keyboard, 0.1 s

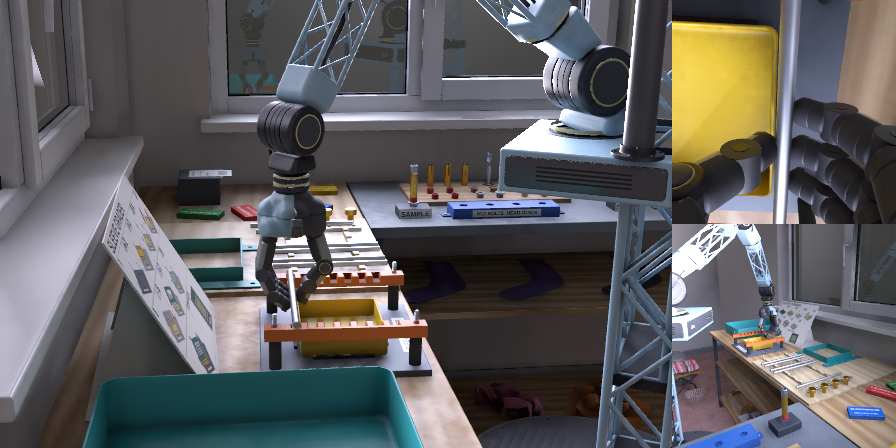R -71 531 1438, 0 100 0, -100 0 -8, 6, tips 0 -16 175, 30 13 178, 0 13 178, -30 14 178. Base. Camera 627, 0 28 96, 100 0 0

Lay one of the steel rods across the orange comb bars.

> f3 q1 x6
